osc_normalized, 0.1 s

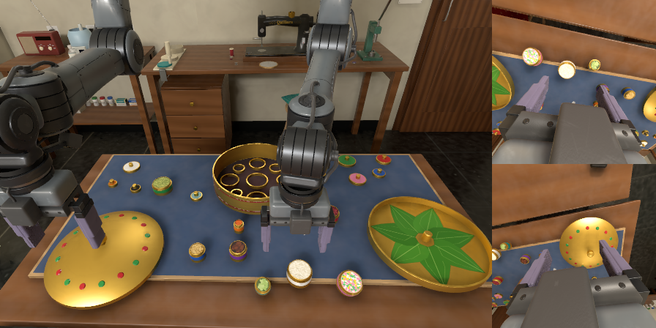R 502 -244 226, 0 0 -100, 0 -100 0, 94. L 443 136 145, 0 0 -100, 0 -100 0, 94. Base. Camera 793 72 596, -80 -5 -60, -4 100 -3

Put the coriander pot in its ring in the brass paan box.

[-0.001, 0.000, -0.049, 0.000, 0.000, 0.000, -1.00, 0.000, 0.000, -0.052, 0.000, 0.000, 0.000, -1.00, 0.000, 0.000, 0.000]
